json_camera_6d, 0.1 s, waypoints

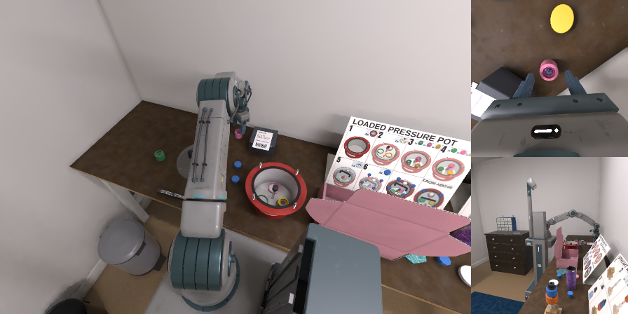R 17 -148 1035, -1 62 78, -52 -67 53, 64. Base. Head -68 50. Camera 767, -1 -63 -78
{"arm": {"position": [0.017, -0.148, 1.035], "rotation": [-0.853, 0.403, -0.331, -0.521, -0.671, 0.527], "gripper": 0.064}, "base": [0.000, 0.000, 0.000], "head": [-1.187, 0.873]}

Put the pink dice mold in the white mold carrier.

{"arm": {"position": [0.017, -0.130, 1.054], "rotation": [-0.853, 0.403, -0.332, -0.522, -0.671, 0.527], "gripper": 0.064}, "base": [0.000, 0.000, 0.000], "head": [-1.184, 0.873]}
